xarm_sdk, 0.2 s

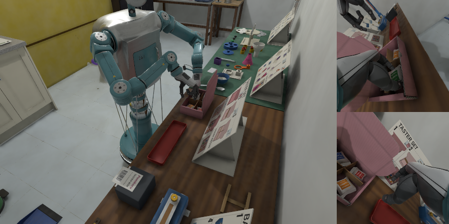R 484 -72 166, 7 -8 -99, 98 19 6, 34, tips 15 13 124, 15 80 125, 6 44 74. L 423 117 42, 11 0 -99, -52 85 -6, 25, tips 15 -17 125, 15 -70 125, 7 -44 70. Base. Camera 910 -791 772, -47 60 -65, 80 60 -2
right.set_servo_cartesian([484.3, -72.3, 166.3, 176.8, 5.1, 100.8])
right.set_gripper_position(301)
right.move_thumb(15.1, 13.0, 124.0)
right.move_index(15.0, 80.3, 125.2)
right.move_middle(5.9, 43.7, 74.4)
left.set_servo_cartesian([423.0, 117.2, 42.0, -176.6, 5.0, -148.3])
left.set_gripper_position(222)
left.move_thumb(15.2, -16.8, 124.7)
left.move_index(15.4, -70.1, 125.3)
left.move_middle(6.6, -43.6, 70.1)
base.move(0.0, 0.0, 0.0)

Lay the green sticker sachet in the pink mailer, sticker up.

right.set_servo_cartesian([484.2, -72.4, 166.1, 176.8, 5.1, 100.8])
right.set_gripper_position(302)
right.move_thumb(15.2, 13.1, 124.0)
right.move_index(15.0, 80.1, 125.1)
right.move_middle(5.7, 43.7, 73.8)
left.set_servo_cartesian([423.8, 116.6, 30.0, -176.6, 5.1, -148.3])
left.set_gripper_position(91)
left.move_thumb(14.8, -19.3, 124.1)
left.move_index(14.9, -66.9, 125.2)
left.move_middle(6.5, -43.6, 70.0)
base.move(0.2, 0.3, 0.0)
